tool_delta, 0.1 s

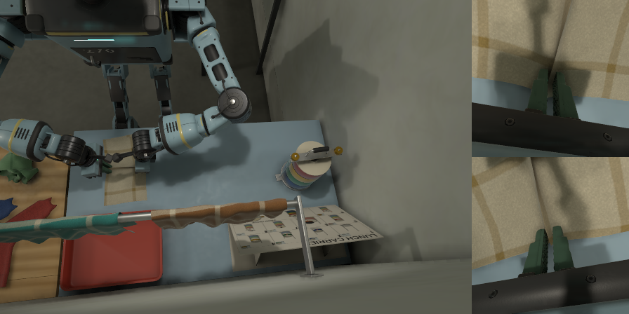R -365 1090 359, 25 97 3, 12 0 -99, 9. L -250 1090 374, -24 97 -3, -13 0 99, 9. Base. Camera 1106, 9 93 36, 99 -10 0

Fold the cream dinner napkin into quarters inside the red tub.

R500501501500499500497 L500500501500500500497 B500500500
